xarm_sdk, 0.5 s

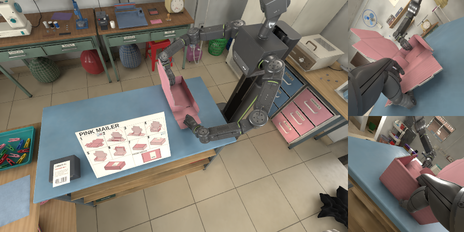R 562 -131 844, -6 14 -99, -20 97 15, 10, tips 14 29 103, 17 53 105, 3 51 105, -10 50 101, -24 49 92. L 560 230 832, 9 -44 -89, -18 88 -45, 26, tips 14 -13 90, 13 -65 91, 5 -37 62, -8 -34 56, -18 -32 50. Base. Camera 870 713 1777, -21 -50 -84, -95 30 6
right.set_servo_cartesian([562.1, -130.6, 844.4, 171.4, -1.8, -168.3])
right.set_gripper_position(109)
right.move_thumb(14.0, 29.1, 103.1)
right.move_index(17.2, 52.8, 105.4)
right.move_middle(3.1, 51.4, 104.7)
right.move_ring(-9.7, 50.4, 100.8)
right.move_little(-23.6, 48.5, 91.6)
left.set_servo_cartesian([559.9, 229.8, 832.3, -153.5, 0.1, -168.3])
left.set_gripper_position(274)
left.move_thumb(13.6, -12.5, 90.2)
left.move_index(13.2, -65.5, 91.4)
left.move_middle(5.1, -36.7, 62.2)
left.move_ring(-8.2, -33.6, 55.6)
left.move_little(-17.9, -32.3, 49.8)
base.move(0.0, 0.0, 0.0)

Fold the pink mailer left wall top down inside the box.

right.set_servo_cartesian([565.7, -96.0, 925.9, 176.5, -0.8, -176.4])
right.set_gripper_position(552)
right.move_thumb(12.7, 6.8, 104.6)
right.move_index(17.2, 71.7, 105.6)
right.move_middle(3.0, 71.9, 105.0)
right.move_ring(-10.8, 71.9, 101.7)
right.move_little(-24.0, 72.5, 91.9)
left.set_servo_cartesian([559.0, 229.3, 832.3, -153.3, 0.1, -168.3])
left.set_gripper_position(278)
left.move_thumb(14.6, -12.5, 90.3)
left.move_index(13.2, -65.8, 91.2)
left.move_middle(5.1, -36.7, 62.7)
left.move_ring(-8.3, -34.0, 55.7)
left.move_little(-17.5, -32.3, 50.6)
